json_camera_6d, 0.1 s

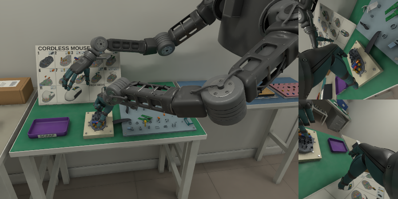R -342 -69 1033, -27 85 46, -56 25 -79, 96, tips 15 -12 123, 21 106 124, 4 106 125, -13 107 122. L -211 70 898, -53 77 36, 20 52 -83, 69, tips 15 11 123, 15 -101 125, 6 -44 74, -10 -40 66. Base. Camera 587, 5 -86 -50
{"right": {"position": [-0.342, -0.069, 1.033], "rotation": [0.781, 0.473, -0.408, -0.562, 0.246, -0.790], "gripper": 0.096, "thumb": [0.015, -0.012, 0.123], "index": [0.021, 0.106, 0.124], "middle": [0.004, 0.106, 0.125], "ring": [-0.013, 0.107, 0.122]}, "left": {"position": [-0.211, 0.070, 0.898], "rotation": [0.828, 0.366, 0.425, 0.195, 0.522, -0.830], "gripper": 0.069, "thumb": [0.015, 0.011, 0.123], "index": [0.015, -0.101, 0.125], "middle": [0.006, -0.044, 0.074], "ring": [-0.010, -0.040, 0.066]}, "base": [0.000, 0.000, 0.000]}

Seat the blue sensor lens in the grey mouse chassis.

{"right": {"position": [-0.342, -0.068, 1.033], "rotation": [0.781, 0.473, -0.408, -0.562, 0.246, -0.790], "gripper": 0.096, "thumb": [0.015, -0.012, 0.123], "index": [0.021, 0.106, 0.124], "middle": [0.004, 0.106, 0.125], "ring": [-0.013, 0.107, 0.122]}, "left": {"position": [-0.199, 0.070, 0.899], "rotation": [0.848, 0.343, 0.404, 0.188, 0.518, -0.834], "gripper": 0.053, "thumb": [0.015, 0.001, 0.124], "index": [0.015, -0.090, 0.125], "middle": [0.006, -0.043, 0.074], "ring": [-0.010, -0.040, 0.065]}, "base": [0.000, 0.000, 0.000]}
